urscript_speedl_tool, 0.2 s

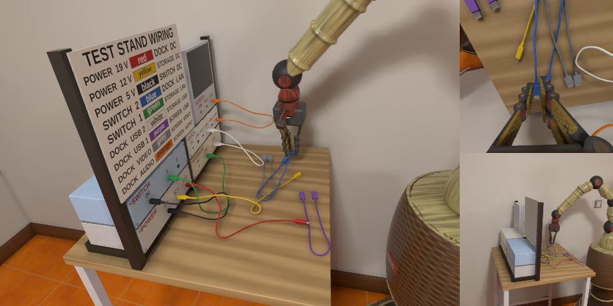R 161 481 862, 9 97 21, -90 -1 43, 13. Base. Camera 549, -5 48 88, 99 10 0

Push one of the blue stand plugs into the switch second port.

speedl(in_tool([0.094, 0.052, -0.206, -0.24, 0.00, -0.95]), a=5)
rq_move(255)
set_base([0.000, 0.000, 0.00])
